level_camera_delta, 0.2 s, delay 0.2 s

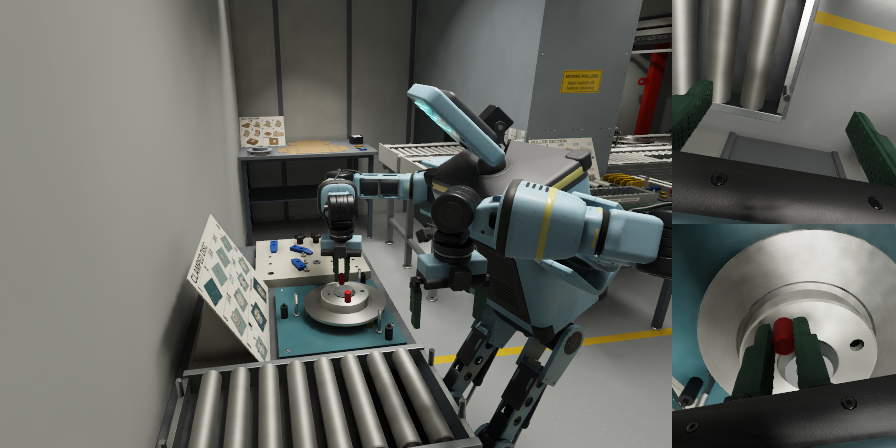R 10 545 1065, 0 100 0, 100 0 -9, 17. L 200 423 663, 0 100 0, 98 0 18, 110. Base. Camera 622, 0 34 94, 100 1 0

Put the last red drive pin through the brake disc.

R500505500500500500490 L500500500 B500500500
